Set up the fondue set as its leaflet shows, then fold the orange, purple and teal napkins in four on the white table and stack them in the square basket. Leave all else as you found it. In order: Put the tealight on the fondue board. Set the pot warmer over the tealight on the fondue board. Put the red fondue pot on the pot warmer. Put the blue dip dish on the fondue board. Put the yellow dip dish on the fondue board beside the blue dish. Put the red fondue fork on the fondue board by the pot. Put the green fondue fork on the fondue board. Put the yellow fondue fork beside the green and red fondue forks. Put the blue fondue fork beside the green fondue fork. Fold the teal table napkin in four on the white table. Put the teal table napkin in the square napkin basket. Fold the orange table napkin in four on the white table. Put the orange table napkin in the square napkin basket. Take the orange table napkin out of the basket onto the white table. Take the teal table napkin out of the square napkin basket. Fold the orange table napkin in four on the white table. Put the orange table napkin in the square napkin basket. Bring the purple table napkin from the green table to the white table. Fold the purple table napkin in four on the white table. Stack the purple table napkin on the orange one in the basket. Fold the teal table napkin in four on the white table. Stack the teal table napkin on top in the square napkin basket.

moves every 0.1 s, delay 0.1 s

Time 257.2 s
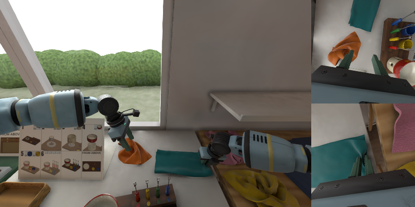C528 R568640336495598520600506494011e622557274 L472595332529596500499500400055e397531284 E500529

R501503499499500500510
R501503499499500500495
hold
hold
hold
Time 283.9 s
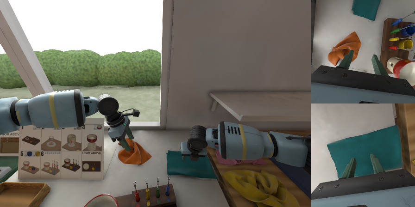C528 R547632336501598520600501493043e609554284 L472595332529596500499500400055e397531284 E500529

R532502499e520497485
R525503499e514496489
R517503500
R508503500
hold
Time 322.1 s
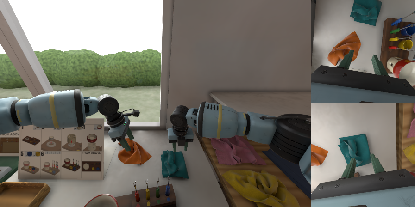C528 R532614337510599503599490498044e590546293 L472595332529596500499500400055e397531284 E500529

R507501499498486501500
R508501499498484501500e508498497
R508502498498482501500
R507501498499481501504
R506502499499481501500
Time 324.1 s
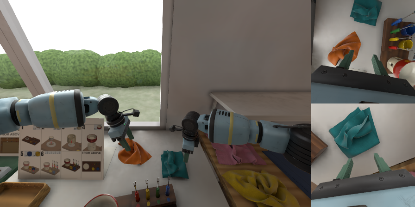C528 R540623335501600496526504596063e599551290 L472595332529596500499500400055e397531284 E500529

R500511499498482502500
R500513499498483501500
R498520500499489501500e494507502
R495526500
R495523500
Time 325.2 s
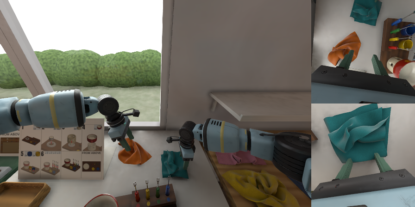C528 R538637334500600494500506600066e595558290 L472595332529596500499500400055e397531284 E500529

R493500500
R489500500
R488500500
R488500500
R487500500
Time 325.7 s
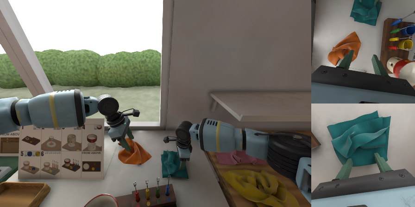C528 R534637334500600494500506600066e592559291 L472595332529596500499500400055e397531284 E500529

R487501500
R487501500
R488500500
R487500500
R487500500
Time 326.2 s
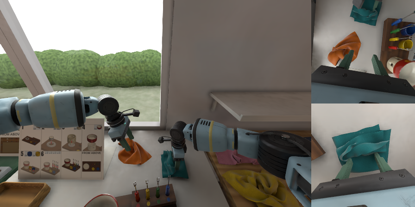C528 R527637334500600494500506600066e587560293 L472595332529596500499500400055e397531284 E500529

R488500500
R490500500
R493500500
hold
hold
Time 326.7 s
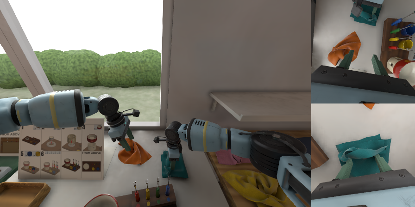C528 R522637334500600494500506600066e582561294 L472595332529596500499500400055e397531284 E500529

hold
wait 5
R497500499
R493500498e494497502
R489500497
R487500498
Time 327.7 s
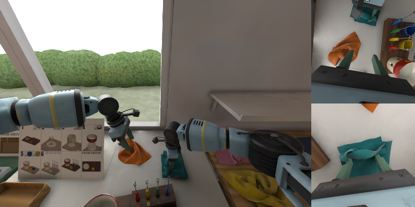C528 R520637334500600494500506600066e581560294 L472595332529596500499500400055e397531284 E500529

R486501497
R486501498
R486500498
R486500498
R486500499
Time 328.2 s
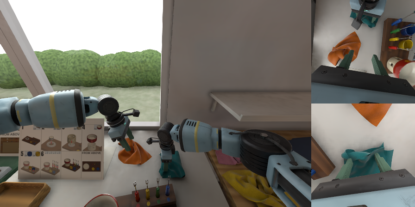C528 R512637332500600494500506600066e575561295 L472595332529596500499500400055e397531284 E500529

R486500500
R489500500
R493500500
hold
R499500500
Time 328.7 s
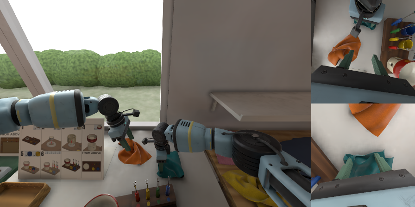C528 R507637332499600494500506600066e570562296 L472595332529596500499500400055e397531284 E500529

hold
hold
R498490500
R497480500501501499496
R500472500501505499500e505481502
R505469499501510500492e512479501
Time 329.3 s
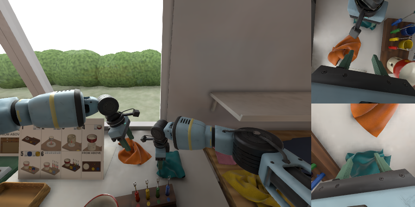C528 R506632332500600495501505600062e570559296 L472595332529596500499500400055e397531284 E500529

R515470497502514500500e522480499
R525473496503516500494e530482497
R531477494502517500500
R532479493502516499500
R533481492503511499500
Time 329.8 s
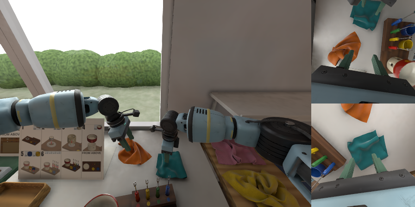C528 R517617330499600499529501596051e583549295 L472595332529596500499500400055e397531284 E500529

R532482490503506500500
R533483488503503500500
R533485486503500500500e534487484
R533486485502499500500
R533488483502500500500
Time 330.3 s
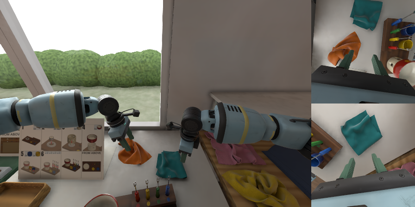C528 R535608324500600505536495593051e602543288 L472595332529596500499500400055e397531284 E500529

R533490482503500500500
R531492482
R525494486501500500500
R516497491501500499500
R508499495
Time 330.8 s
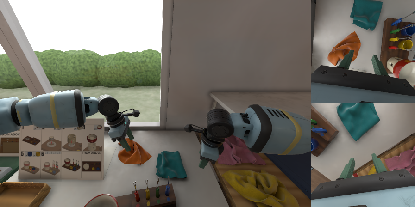C528 R551603316499600510536491593051e619541277 L472595332529596500499500400055e397531284 E500529

hold
hold
hold
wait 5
R492503506499497500500
R483506512499494500500
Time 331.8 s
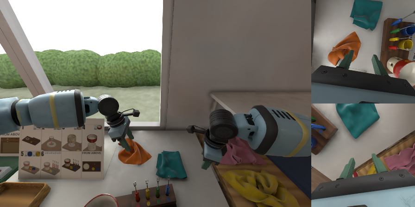C528 R552603315500600510536491593051e620541275 L472595332529596500499500400055e397531284 E500529

R475509516498492500500e477501519
R471511519497490500500e470501522
R469513519497489499500
R468514518498489499500
R468516517498489500500
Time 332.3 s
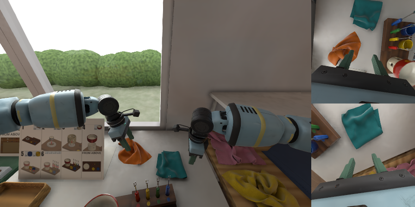C528 R539608324500600505521495598051e607542285 L472595332529596500499500400055e397531284 E500529

R468515517497489500500
R468517515497489499500
R468517514498491500500
R467517514500495500500e464509510
R467516513e463508509
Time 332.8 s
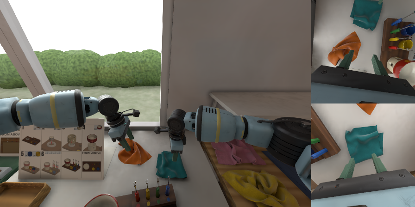C528 R521617332500600499501501600051e587549294 L472595332529596500499500400055e397531284 E500529

R468519512e464512506
R472523510e466515504
R482529507
R493535503
R499529501
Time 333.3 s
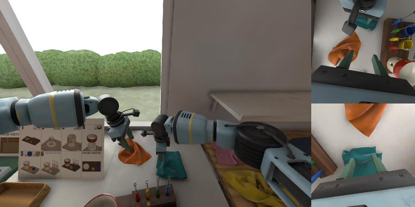C528 R506629337500600500500500600051e569556297 L472595332529596500499500400055e397531284 E500529

R501520500
R501509500
hold
R500499500500500500497
hold
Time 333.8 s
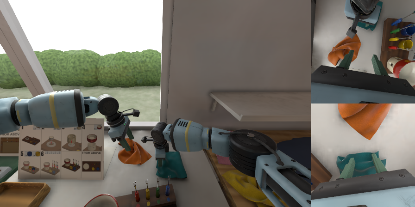C528 R506638338500600500500500600051e568561296 L472595332529596500499500400055e397531284 E500529

hold
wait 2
R503500500
R507500500500500500503
R510500500500500500503
R512500500500500500497
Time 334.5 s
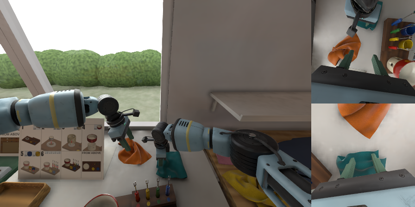C528 R507638337500600500500500600051e569561296 L472595332529596500499500400055e397531284 E500529

R513500500
R514500500500500500490
R513501500e511496499
R513501500500500500510
R513500500
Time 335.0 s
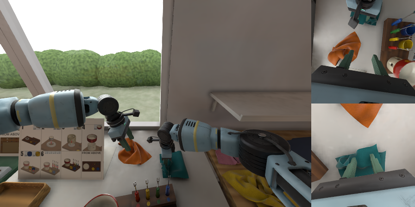C528 R514638338500600500500500600040e575560295 L472595332529596500499500400055e397531284 E500529

R513500499
R514500500
R513500500
R510501500
R506501500
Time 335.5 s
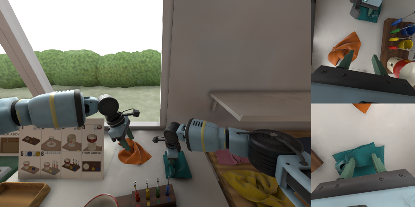C528 R521638338500600500500500600050e581560294 L472595332529596500499500400055e397531284 E500529

R503500500
hold
R500500500
hold
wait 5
R495500500
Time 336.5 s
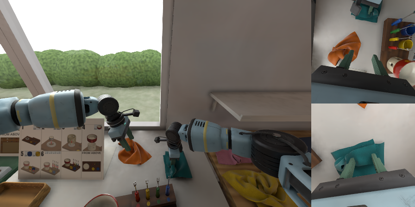C528 R523638338500600500500500600050e583560294 L472595332529596500499500400055e397531284 E500529

R489499500
R485495500
R484490500
R488485500
R494481500e497488502
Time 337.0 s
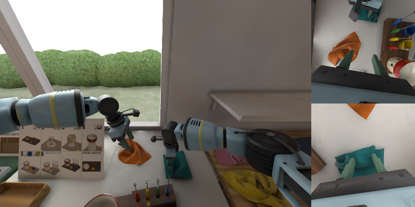C528 R517636338500600500500500600050e578559295 L472595332529596500499500400055e397531284 E500529

R499479500e502485501
R504478500
R509481499
R512482499
R515484499
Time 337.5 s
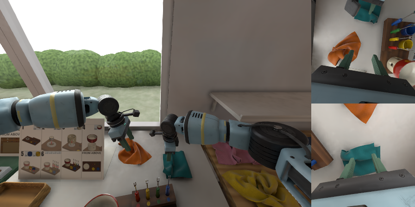C528 R517627338500600500500500600050e580553295 L472595332529596500499500400055e397531284 E500529

R517485499
R518488499
R518490499
R514493499
R510495500
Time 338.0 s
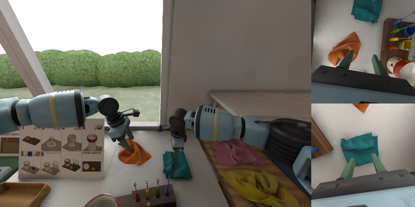C528 R527618337500600500500500600050e589549293 L472595332529596500499500400055e397531284 E500529

R505498500
hold
hold
hold
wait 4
R502507498
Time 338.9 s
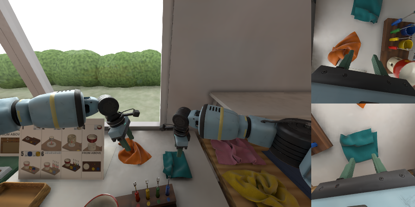C528 R529617337500600500500500600050e591549293 L472595332529596500499500400055e397531284 E500529

R504514497
R507521495e505507498
R507524495e505508498
R508527494e505512498
R507526494e505513497
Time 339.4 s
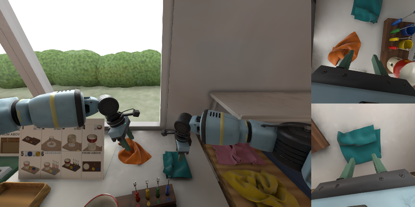C528 R532625335500600500500500600050e593552292 L472595332529596500499500400055e397531284 E500529

R506520496e504509498
R504513498
R502507499
hold
hold
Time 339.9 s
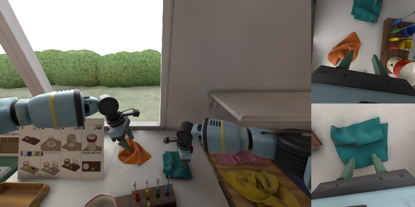C528 R534634333500600500500500600050e595556291 L472595332529596500499500400055e397531284 E500529

hold
R500503500
R500507500
R500510500
R500512500
R500510500
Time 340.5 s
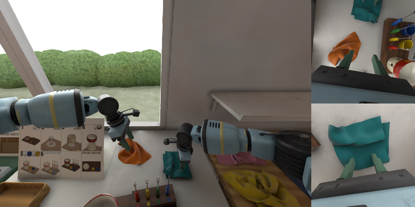C528 R534637333500600500500500600050e595557291 L472595332529596500499500400055e397531284 E500529

R500507500
hold
hold
hold
hold
R500502500
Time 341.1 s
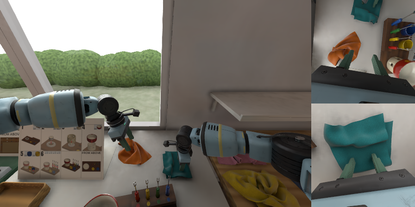C528 R534640333500600500500500600050e594559291 L472595332529596500499500400055e397531284 E500529

R500503500
hold
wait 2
R499502500
R497502500
R493502500
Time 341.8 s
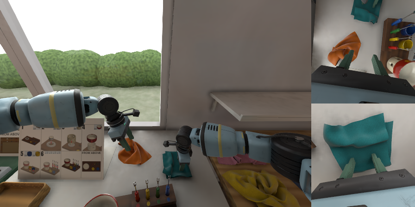C528 R534640333500600500500500600050e594560291 L472595332529596500499500400055e397531284 E500529

R489502500
R487502500
R486502499
R486502499
R486502500
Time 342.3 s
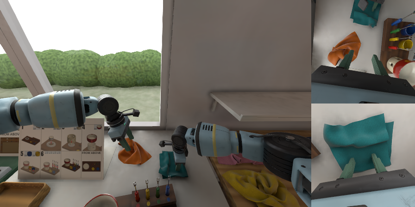C528 R529640333500600500500500600050e590560292 L472595332529596500499500400055e397531284 E500529

R486502500
R486502500
R487502500
R489502500e490499502
R492502500
